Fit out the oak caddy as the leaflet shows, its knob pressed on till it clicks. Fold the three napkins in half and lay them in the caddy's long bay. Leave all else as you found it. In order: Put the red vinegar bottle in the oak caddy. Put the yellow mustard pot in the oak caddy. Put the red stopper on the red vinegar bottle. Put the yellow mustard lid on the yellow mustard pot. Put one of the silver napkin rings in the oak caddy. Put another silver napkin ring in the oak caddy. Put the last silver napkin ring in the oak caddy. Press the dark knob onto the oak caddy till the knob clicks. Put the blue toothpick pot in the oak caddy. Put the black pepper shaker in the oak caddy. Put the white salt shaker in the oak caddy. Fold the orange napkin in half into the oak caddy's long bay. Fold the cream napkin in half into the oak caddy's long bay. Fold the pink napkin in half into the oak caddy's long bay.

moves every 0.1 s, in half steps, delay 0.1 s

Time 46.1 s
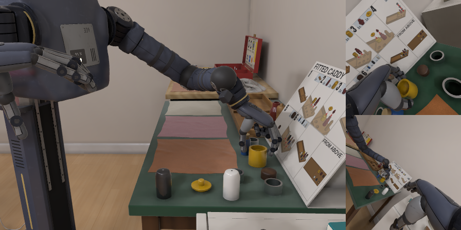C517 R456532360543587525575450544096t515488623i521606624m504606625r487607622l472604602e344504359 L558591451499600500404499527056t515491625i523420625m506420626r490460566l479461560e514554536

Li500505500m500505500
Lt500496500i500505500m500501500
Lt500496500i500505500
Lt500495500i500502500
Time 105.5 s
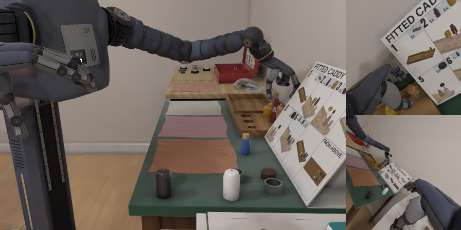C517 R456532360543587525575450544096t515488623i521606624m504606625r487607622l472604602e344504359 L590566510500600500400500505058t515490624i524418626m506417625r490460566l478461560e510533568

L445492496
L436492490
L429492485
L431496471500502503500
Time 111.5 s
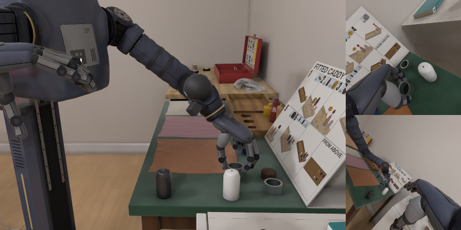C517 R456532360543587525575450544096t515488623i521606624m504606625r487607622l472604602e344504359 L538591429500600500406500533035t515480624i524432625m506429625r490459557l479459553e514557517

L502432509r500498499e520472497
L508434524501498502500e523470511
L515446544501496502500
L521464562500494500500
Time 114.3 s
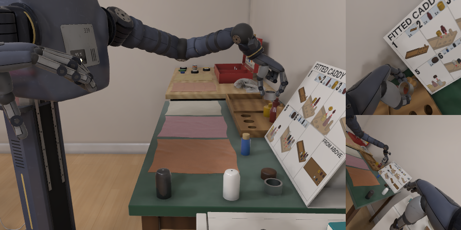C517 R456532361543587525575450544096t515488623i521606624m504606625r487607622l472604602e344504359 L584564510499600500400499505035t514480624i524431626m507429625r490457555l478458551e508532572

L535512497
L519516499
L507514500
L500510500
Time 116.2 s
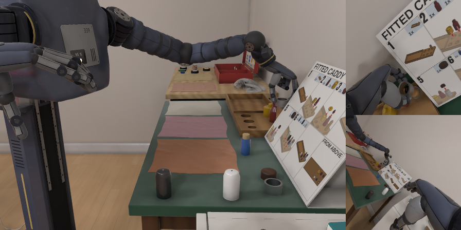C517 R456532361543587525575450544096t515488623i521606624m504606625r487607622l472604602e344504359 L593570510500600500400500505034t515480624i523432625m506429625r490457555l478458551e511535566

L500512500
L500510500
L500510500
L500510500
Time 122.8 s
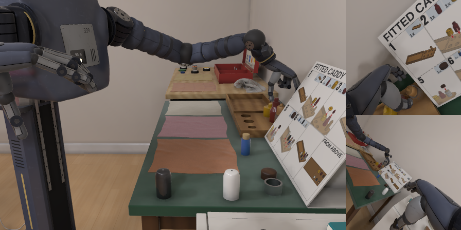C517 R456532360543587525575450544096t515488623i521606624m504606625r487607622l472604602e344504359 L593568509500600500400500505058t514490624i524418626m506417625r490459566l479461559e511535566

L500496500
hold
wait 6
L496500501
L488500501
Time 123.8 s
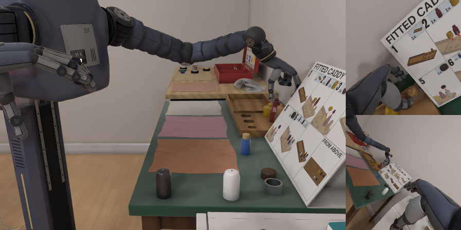C517 R456532360543587525575450544096t515488623i521606624m504606625r487607622l472604602e344504359 L593566509500600500400500505058t514490624i524418626m506417625r490459566l479461559e511535566

L478498501
L468496501
L457494499
L445492496
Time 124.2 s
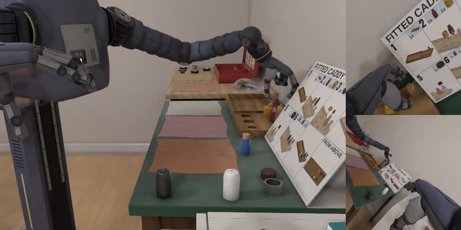C517 R456532360543587525575450544096t515488623i521606624m504606625r487607622l472604602e344504359 L588566510500600500400500505058t514490624i524418626m506417625r490459566l479461559e509534569

L435492493
L429492485
L435496466501502502500
L446500448501506502500e509508486
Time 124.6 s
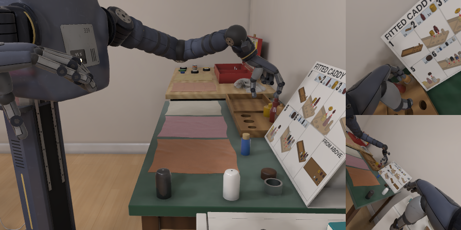C517 R456532361543587525575450544096t515488623i521606624m504606625r487607622l472604602e344504359 L575564508500600500400500505058t514490624i524418626m506417625r490459566l479461559e505532574

L464504432500508500500
L480504425500508500500
L484506422501508502500
L486508421501510502500
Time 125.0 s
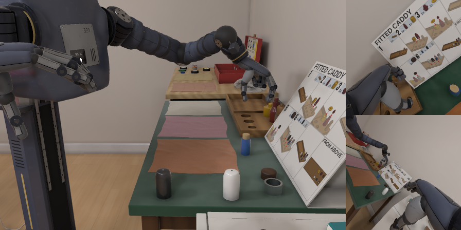C517 R456532361543587525575450544096t515488623i521606624m504606625r487607622l472604602e344504359 L567565494500600500400500510058t514490624i524418626m506417625r490459566l479461559e509536568

L489508421500510500500
L489506421500508500500
L487508422500508500500
L487508422499508498500
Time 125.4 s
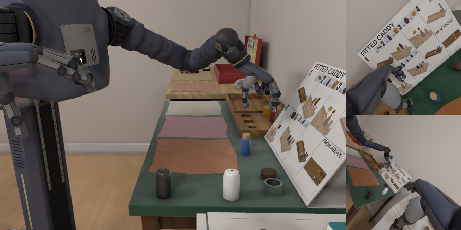C517 R456532361543587525575450544096t515488623i521606624m504606625r487607622l472604602e344504359 L564566477500600501401500516058t514490624i524418626m506417625r490459566l479461559e515542554

L487506422497508500500e519510439
L489506421498508501500
L489506421500510500500
L487508422500510500500
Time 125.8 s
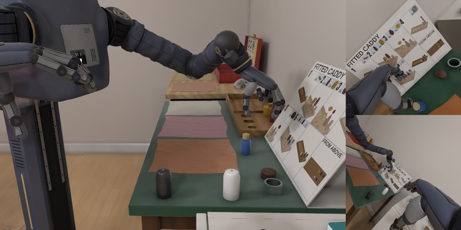C517 R456532361543587525575450544096t515488623i521606624m504606625r487607622l472604602e344504359 L562568460500600500402500522058t514490624i524418626m506417625r490459566l479461559e519545540

L487508422500508500500
L487508422500508500500
L489506421499508498500
L489506421499508498500
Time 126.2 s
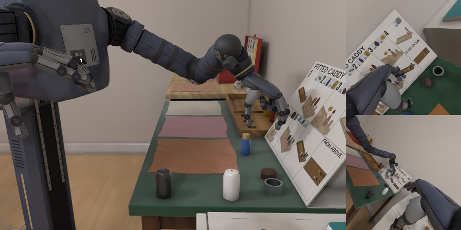C517 R456532360543587525575450544096t515488623i521606624m504606625r487607622l472604602e344504359 L559569443499600501404499528058t514490624i524418626m506417625r490459566l479461559e521547526

L487510422500508500500e502494439
L490514426500508500500
L494530432499508498500
L502546442
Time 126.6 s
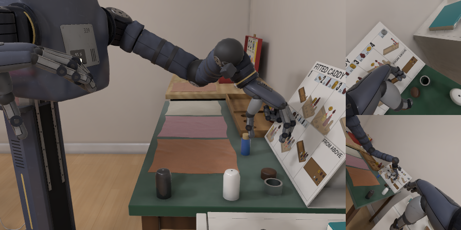C517 R456532360543587525575450544096t515488623i521606624m504606625r487607622l472604602e344504359 L557572427500600501406499534058t514490624i524418626m506417625r490459566l479461559e521546512

L506562458
L509568471
L509566481
L507560490
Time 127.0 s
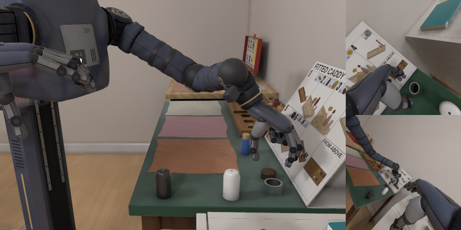C517 R456532360543587525575450544096t515488623i521606624m504606625r487607622l472604602e344504359 L558584416500600501407500536058t515490624i524418626m506417625r490459566l479461559e518549504

L504548495
L500538500
L500526500
L500514500
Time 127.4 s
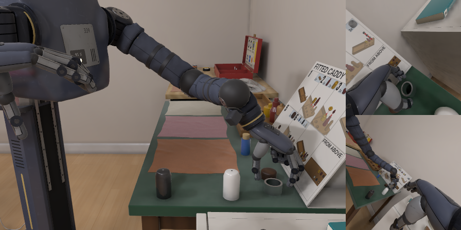C517 R456532360543587525575450544096t515488623i521606624m504606625r487607622l472604602e344504359 L559595415500600501407500536058t515490624i524418626m506417625r490459566l479461559e515553502

L498506501
hold
hold
hold
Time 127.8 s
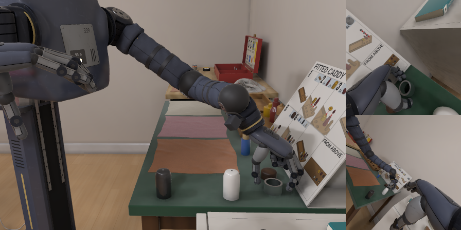C517 R456532360543587525575450544096t515488623i521606624m504606625r487607622l472604602e344504359 L559597415500600500407500536058t515490624i524418626m506417625r490459566l479461559e515554502

hold
Lt500495500i500505500m500505500
hold
Lt500495500i500505500m500505500
Lt500496500i500505500m500505500
Lt500496500i500505500m500505500
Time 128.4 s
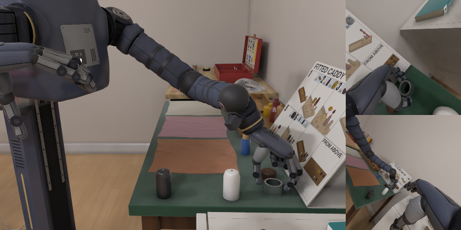C517 R456532360543587525575450544096t515488623i521606624m504606625r487607622l472604602e344504359 L559597415500600500407500536047t515485624i524423626m506422625r490459566l479461559e515554502

Lt500496500i500506500m500505500
Lt500496500i500506500m500505500
Lt500496500i500506500m500505500
Lt500501500i500501500m500505500
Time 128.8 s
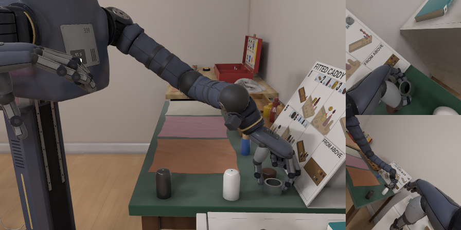C517 R456532360543587525575450544096t515488623i521606624m504606625r487607622l472604602e344504359 L559596415500600500407500536038t515482625i524429626m506429625r490459566l479461559e515554502

Lt501496499i500502499m500501499
Lt501490499i499505499m500502499r500500498l500500499
Lt501484497i499507498m500504498r500500497l501500497
Lt501484497i499508498m500506498
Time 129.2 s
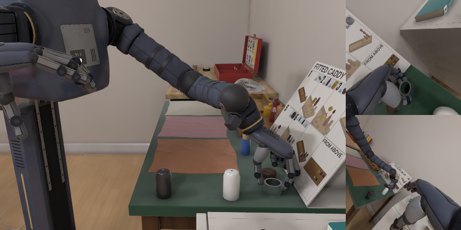C517 R456532360543587525575450544096t515488623i521606624m504606625r487607622l472604602e344504359 L559597415500600500407500536036t515481624i524430626m506430625r490459565l478461559e515554502

L500500500t501484497i499509498m500507498r500500497l501499497
Lt501485497r500500497l501499497
hold
Lm500507498r500500497l500500498
L500498500
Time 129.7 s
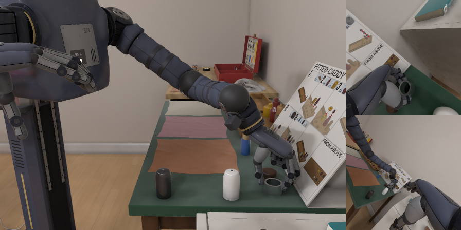C517 R456532360543587525575450544096t515488623i521606624m504606625r487607622l472604602e344504359 L559597415500600500407500536035t515480624i524430625m506430625r490460561l479460555e515554502

L500492500r500499497l500500498
L500482500
L500470500e511484502
L500458500r499499498l500499499
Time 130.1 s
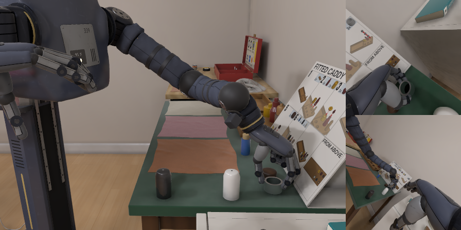C517 R456532360543587525575450544096t515488623i521606624m504606625r487607622l472604602e344504359 L559595415500600500407500536035t515480624i524430625m506430625r491459558l479460552e515553502

L501446502
L502438506
L504428515
L504434532500498500500r500499499l500499499
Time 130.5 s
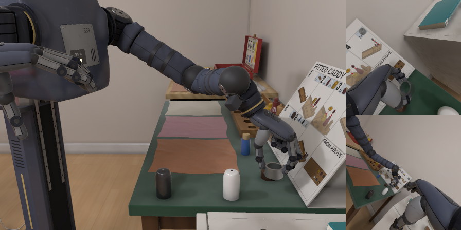C517 R456532360543587525575450544096t515488623i521606624m504606625r487607622l472604602e344504359 L559584415500600500407500536035t515480624i524430625m506430625r490458556l478459551e518549502

L505450554501494502500
L508468571501492502500
L510482580500492500500e510498567
L511488582500492500500e506498572
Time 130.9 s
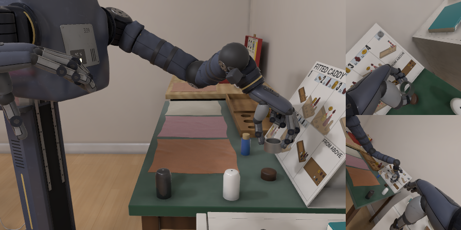C517 R456532360543587525575450544096t515488623i521606624m504606625r487607622l472604602e344504359 L560573426500600500406500533035t515480624i524430625m506430625r490457555l478458551e521547510

L510490580501492502500e501498569
L508490581501492502500
L508490581500492500500
L508490581500492500500
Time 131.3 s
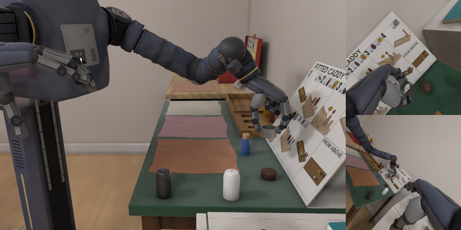C517 R456532360543587525575450544096t515488623i521606624m504606625r487607622l472604602e344504359 L562570443500600500404500527035t515480624i524430625m506430625r490457555l478458550e521546526

L511490582501492502500
L511490582501492502500
L510490580500492500500
L508490581500492500500e485482571
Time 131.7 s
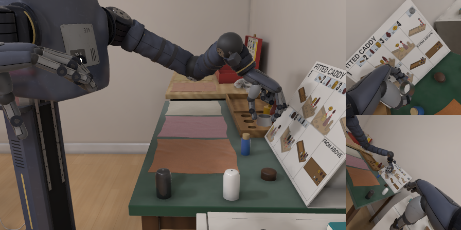C517 R456532360543587525575450544096t515488623i521606624m504606625r487607622l472604602e344504359 L564568461500600500402500521035t515480624i524430625m506430625r490457555l478458550e519546540

L508490581501492502500
L508490581501492502500
L510490580500492500500
L510488580500492500500
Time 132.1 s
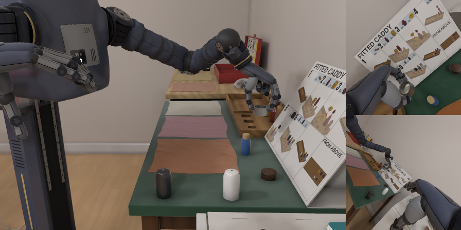C517 R456532361543587525575450544096t515488623i521606624m504606625r487607622l472604602e344504359 L565566478500600500401500515035t515480624i524430625m506430625r490457555l478458550e515542555

L510488580500492500500
L510490580500492500500
L512490580501492502500
L523492575501492502500
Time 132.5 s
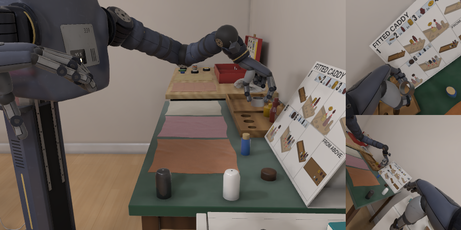C517 R456532361543587525575450544096t515488623i521606624m504606625r487607622l472604602e344504359 L567564496500600500400500509035t515480624i524430625m506430625r490457555l478458550e508536569

L542494566500494500500
L557498547500496500500
L571502525
L575506507e526508468
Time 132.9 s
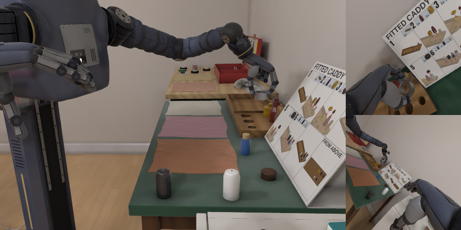C517 R456532361543587525575450544096t515488623i521606624m504606625r487607622l472604602e344504359 L575563510500600500400500505035t515480624i524430625m506430625r490457555l478458550e505531575

L569506499
L555506497
L538512497
L523514498
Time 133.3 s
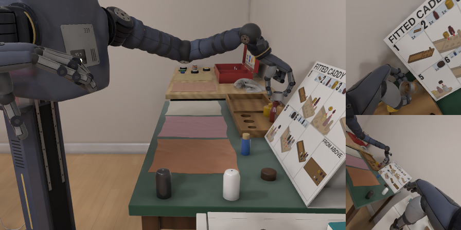C517 R456532360543587525575450544096t515488623i521606624m504606625r487607622l472604602e344504359 L590564510499600500400499505035t515480624i524430625m506430625r490457555l478458550e510533568

L510514500
L503510500
hold
hold
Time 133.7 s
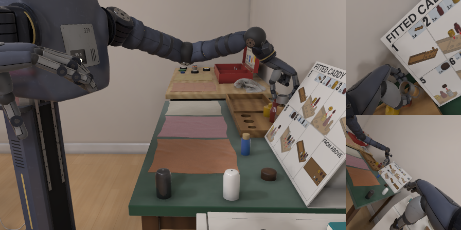C517 R456532360543587525575450544096t515488623i521606624m504606625r487607622l472604602e344504359 L593567510499600500400499505035t515480624i524430625m506430625r490457555l478458550e511535566

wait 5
L499502498
L497506500t502485497
L497510500
L500510500
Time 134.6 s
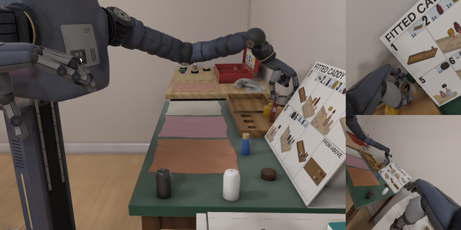C517 R456532360543587525575450544096t515488623i521606624m504606625r487607622l472604602e344504359 L593568510500600500400500505035t515480624i524430625m506430625r490457555l478458550e511535566

L500510500
L500510500
L500510500
L500512500
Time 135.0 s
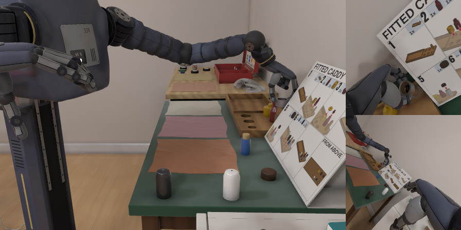C517 R456532360543587525575450544096t515488623i521606624m504606625r487607622l472604602e344504359 L593570510500600500400500505035t515480624i524430625m506430625r490457555l478458550e510536566

L498512501
L498510501
L500510500
L500510500
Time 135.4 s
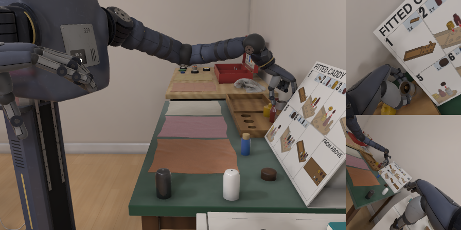C517 R456532361543587525575450544096t515488623i521606624m504606625r487607622l472604602e344504359 L592572510500600500400499505035t515480624i524430625m506430625r490457555l478458550e510536567

L500512500
L500512500
L500512500
L500510500
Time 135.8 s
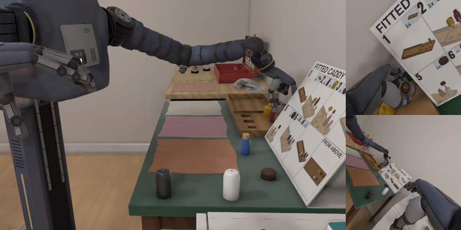C517 R456532360543587525575450544096t515488623i521606624m504606625r487607622l472604602e344504359 L593575510500600500400500505035t515480624i524430625m506430625r490457555l478458550e510537566

L500508500
L500508500
L500506500
L500504500
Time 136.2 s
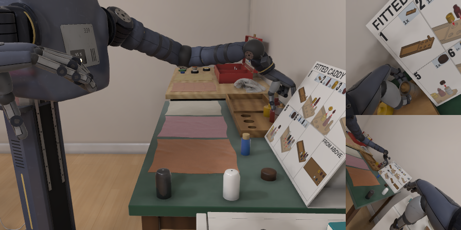C517 R456532360543587525575450544096t515488623i521606624m504606625r487607622l472604602e344504359 L593577510500600500400499505035t515480624i524430625m506430625r490457555l478458550e509538566

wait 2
Lt501488498i499507499m500505499
Lt500496500i500502500m500502500
Lt500501500i500499500m500499500
Lt500502500i500498500m500498500
Lt500503500i500497500m500497500
Lt500504500i500496500m500496500
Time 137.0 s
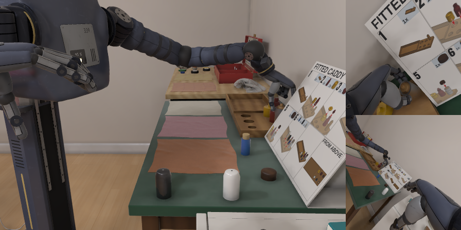C517 R456532360543587525575450544096t515488623i521606624m504606625r487607622l472604602e344504359 L593577510500600500400500505039t515482625i524429626m506429625r490457555l478458550e509538566

Lt500506500i500492500m500492500r500501504l500502504
Lt500503500l500501503
Lr500502507l501502506
Lr500501503l501501502
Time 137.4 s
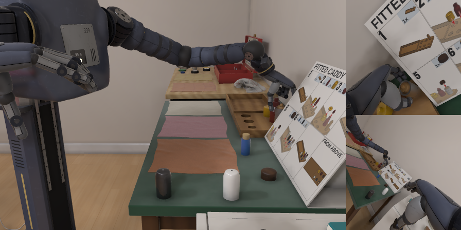C517 R456532360543587525575450544096t515488623i521606624m504606625r487607622l472604602e344504359 L593578510500600500400500505051t515487625i524421626m506421625r490458558l478460553e509538566

Lr500500502l500500502
Li499500500r500500502l500500502
Lr500499503
Lr500500502
Lr500500502l500500502
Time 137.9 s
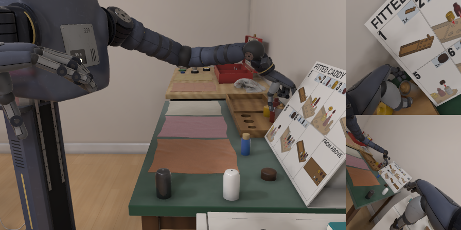C517 R456532360543587525575450544096t515488623i521606624m504606625r487607622l472604602e344504359 L593578510500600500400500505052t515487625i524420626m506420625r490459563l478460557e509538566

L500496500
L500488500l501500501
L500476500r500501501
L500466500
